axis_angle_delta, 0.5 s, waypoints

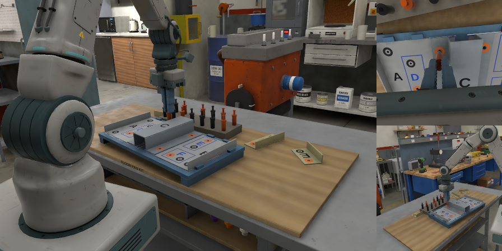R 515 45 973, -1 1 -100, -33 -94 0, 8. Camera -271 -437 1254, 83 44 -35, 45 -89 -5

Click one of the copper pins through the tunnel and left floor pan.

position: 0.0 -0.1 -1.3; rotation: -0.82 0.57 -0.09 0.4; gripper: 0.0
